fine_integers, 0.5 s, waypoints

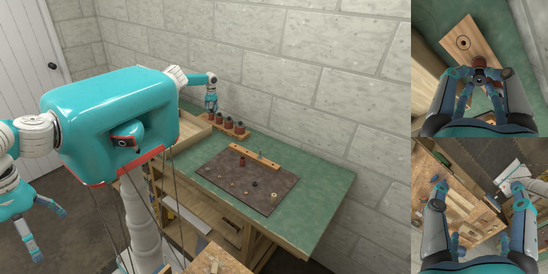R 298 -379 454, 1 -9 -100, 2 100 -9, 126, tips 0 -73 123, 72 0 123, 0 72 123, -72 0 123. L -161 740 103, 1 1 -100, -16 99 1, 30, tips 0 20 123, 20 0 123, 0 -23 124, -23 0 124. Base. Camera 775 -360 901, -55 61 -58, 75 66 -1
29763,-37898,45416,333,31285,-1387,12610,0,-7259,12320,7248,0,12324,0,7240,12327,-7244,0,12325,-16104,73992,10269,-2521,31235,99,2973,0,2024,12350,1994,0,12291,0,-2289,12366,-2323,0,12414,0,0,0

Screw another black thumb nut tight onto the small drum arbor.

29781,-37902,45423,332,31289,-1378,12610,0,-7259,12320,7248,0,12324,0,7238,12328,-7244,0,12325,-16135,73958,10295,-17079,26310,116,3154,0,2224,12350,2216,0,12288,0,-2272,12365,-2226,0,12346,11,4,0
